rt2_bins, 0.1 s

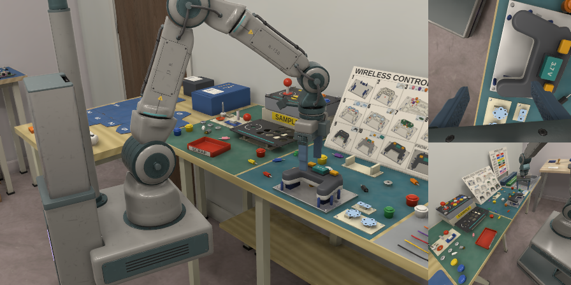R 465 -126 135, 0 -1 -100, 86 51 -1, 82. Base. Camera -228 -1049 649, 38 85 -37, 90 -43 -5

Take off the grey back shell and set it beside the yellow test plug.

0 142 136 125 127 128 113 65 128 128 128
